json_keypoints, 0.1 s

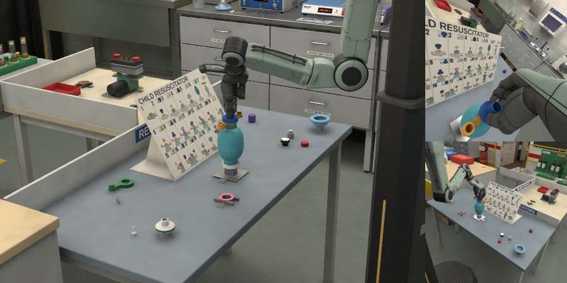R 442 182 235, 0 0 -100, 69 -72 0, 21, tips 20 37 148, 31 77 150, 7 76 149, -13 52 67. Base. Camera -1031 1616 994, 68 -62 -39, -68 -73 -2
{"arm": {"points": [442.2, 181.6, 354.8, 428.0, 196.4, 234.8, 456.3, 167.0, 234.8], "thumb": [20.1, 36.8, 147.9], "index": [30.8, 77.5, 149.5], "middle": [7.5, 76.0, 148.7], "ring": [-13.4, 52.1, 67.0]}, "base": [0.0, 0.0, 0.000]}

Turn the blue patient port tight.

{"arm": {"points": [442.3, 180.7, 354.6, 424.1, 190.2, 234.6, 460.4, 171.3, 234.6], "thumb": [20.4, 37.5, 147.8], "index": [30.6, 77.6, 149.5], "middle": [7.5, 77.0, 148.7], "ring": [-13.4, 51.5, 67.3]}, "base": [0.1, 0.0, 0.000]}
